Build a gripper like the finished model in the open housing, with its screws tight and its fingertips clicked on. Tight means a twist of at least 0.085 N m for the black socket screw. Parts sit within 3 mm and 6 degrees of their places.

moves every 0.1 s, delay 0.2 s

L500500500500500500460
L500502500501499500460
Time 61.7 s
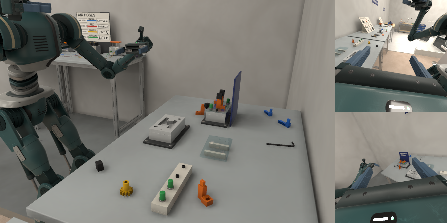C520 R403496488593506537537507407110e346565449 L452542566471507405405510530110e411580644

L501505500503497499460
L502510500506494499460
L502513500508491499460
L503516501509489499460
L503518501510488499467
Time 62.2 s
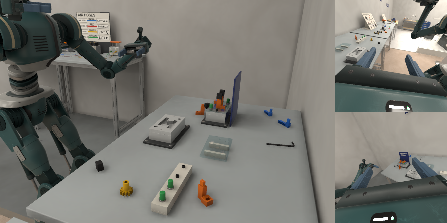C520 R403496488593506537537508407110e346565449 L453546566479515403403509523073e409581647

L503520501512488499500
L503520501512488500500
L503520501512488501500
L503519502511487501500
L503519502511487501500
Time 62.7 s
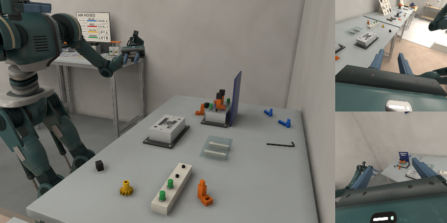C520 R403496488593506537537508407110e346565449 L454556567498533406400506504040e405580654

L503520502512488502500
L503520502512488503500
L502520502512487504500
L502519503511487504500
L502519503511488504500
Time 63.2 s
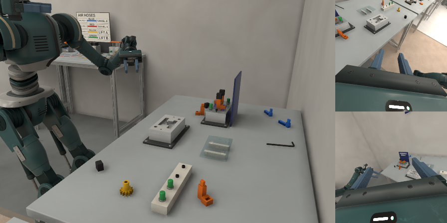C520 R403496488593506537537508407110e346566449 L456566568517553417402504482040e403579659

L502519503511488504500e503502494
L502518503511488505500
L501517503509489505500
L501514502508490504500
L500511501506493504500
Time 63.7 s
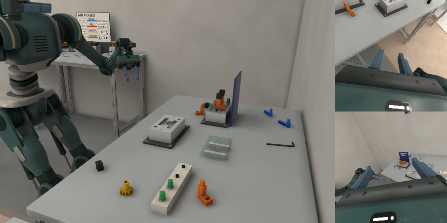C520 R403496488593506537537508407110e346565449 L457577569529570435408501460040e405579657

L500507501504495503500
L500504501
hold
hold
B501500499
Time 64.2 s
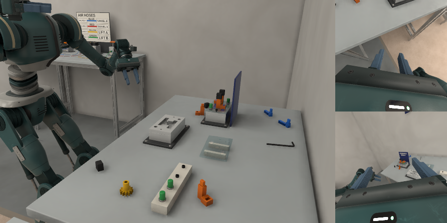C520 R403496488593506537537507407110e346565449 L457581570532576444413500451040e406579655

B504503494
B509508485
B516513474
L501501501 B523517464
B530521455
B535524448
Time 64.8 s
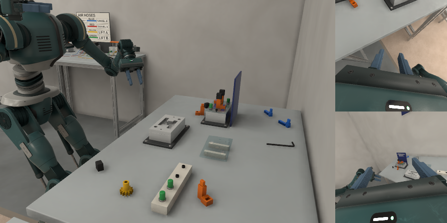C520 R404496486595506532531507405110e346565451 L462581566528576442410500456040e414579654

B539527441
B543530434
B546532430
B549533426
B550534425
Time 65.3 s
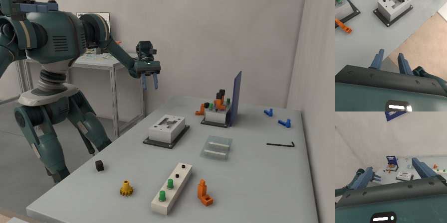C520 R408496480599506511510507401110e343565458 L482581545515576437403500476040e451579643

B550533425
B549533426
B547532429
B543530434
B539527439
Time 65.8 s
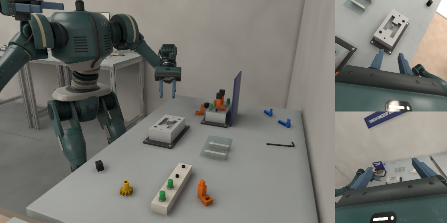C520 R411496471598506483482508402110e343565468 L500581513497577436400500504040e498579615

B535525445
B530522453
B525518463
B518513473
B511508482
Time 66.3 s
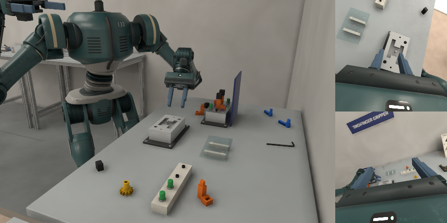C520 R412496465593506463462508408110e344565475 L507581487484577438403500525040e528579585

B505504492
hold
hold
hold
hold
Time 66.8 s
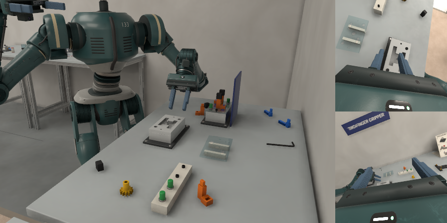C520 R411496463591506459459508409110e345565477 L508581481481576438404500529040e534579577

hold
R505506496501500502460 L502494504
R511513492502499504460 L504488508
R518521487502498507460 L507480512
R522527483503498509460 L510475516
R526532479504498511460 L511470519
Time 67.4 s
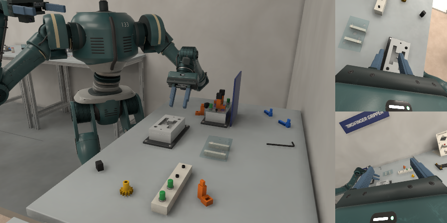C520 R415500461591511460459507409092e345566478 L509578484481576438404500529040e537577578

R529535477504497512460 L512468521
R529537477504497512467 L511469519
R529538478504498512500e508498493 L510473516501500500500
R528539480504498513500e512499492 L508480512
R528541482504497513500 L505487509e503495500
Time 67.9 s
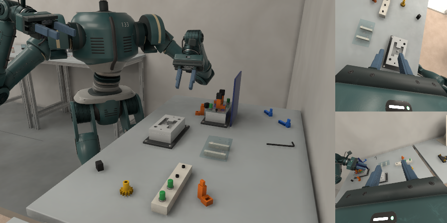C520 R428516450589530465462506408051e345566477 L514563493481576438404500529040e542571580

R527543486503497512500 L502493505
R526545489503498512500
R524545492503498513500
R523547495503497513500
R521548498503497512500
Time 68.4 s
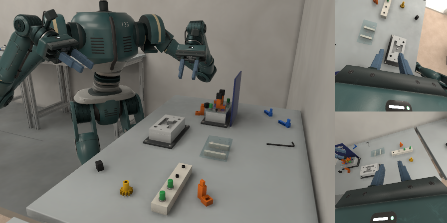C520 R443539442581552472465503406036e352567474 L517556497481577439404500529040e545568580

R519548501503498512500
R516543503503498511500
R514537504503498510500e515508501 L501500500
R510529504502498508500
R507520503501499505500
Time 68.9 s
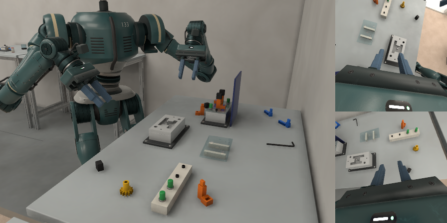C520 R455566441566572480470501405036e361570473 L517556497481577439404500529040e545568580

R503510501500500503500
R501503500500500501500
R500500500
hold
hold
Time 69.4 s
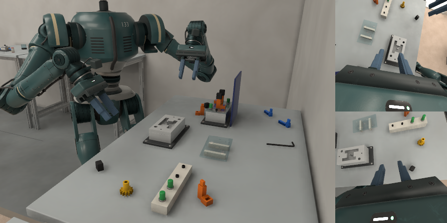C520 R458574442562577481471500404036e364571473 L517556497481577439404500529040e545568580

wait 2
R502502493500503500500
R506504484500506500500
R510507475500510499500
R512509468499513498500
R513511462499516498500
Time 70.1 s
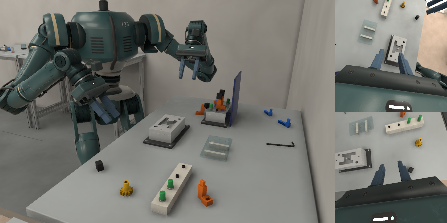C520 R460575436560576476463500407036e367571473 L517556497481577439404500529040e545568580

R515511458499517499500
R516512457499517499500
R516512457498518498500
R515513457498518498500
R514515458498518499500
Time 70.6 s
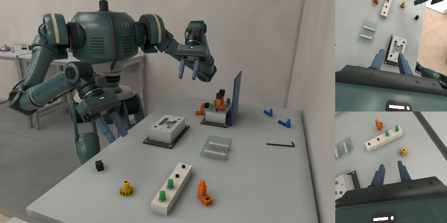C520 R467581417553575460440500420036e376571471 L517556497481577439404500529040e545568580

R513516463498516499500e526492496
R510517471498514499500e517488493
R506516481499510499500e508489493
R503514489499506499500e503492495
R501508496499503500500e499495496
